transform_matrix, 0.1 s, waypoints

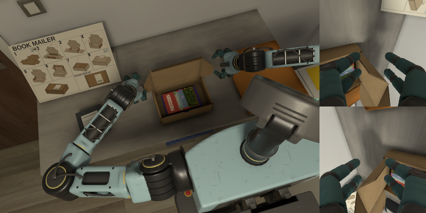R 492 -115 1076, 59 24 -77, -80 8 -59, 45, tips 18 -31 131, 19 31 131, -19 31 132, -19 -30 131. L 492 235 1077, 59 -24 -77, 80 9 59, 44, tips 18 30 131, 19 -30 131, -19 -31 131, -19 31 131. Base. Camera -66 210 1977, 44 -4 -90, -26 -96 -9
right matrix: 0.075 -0.801 0.594 0.492 -0.968 0.084 0.236 -0.115 -0.239 -0.593 -0.769 1.076; gripper: 0.045; thumb: 0.018 -0.031 0.131; index: 0.019 0.031 0.131; middle: -0.019 0.031 0.132; ring: -0.019 -0.030 0.131
left matrix: 0.069 0.802 0.594 0.492 0.967 0.091 -0.236 0.235 -0.244 0.591 -0.769 1.077; gripper: 0.044; thumb: 0.018 0.030 0.131; index: 0.019 -0.030 0.131; middle: -0.019 -0.031 0.131; ring: -0.019 0.031 0.131
base: 0.000 0.000 0.000

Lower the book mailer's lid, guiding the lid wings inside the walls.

right matrix: 0.198 -0.809 0.554 0.528 -0.966 -0.066 0.249 -0.130 -0.164 -0.585 -0.795 1.072; middle: -0.019 0.031 0.131; ring: -0.019 -0.031 0.132
left matrix: 0.192 0.811 0.553 0.527 0.967 -0.059 -0.249 0.251 -0.170 0.582 -0.795 1.071; thumb: 0.019 0.030 0.131; index: 0.019 -0.031 0.131; ring: -0.019 0.031 0.130
base: 0.001 -0.001 0.000
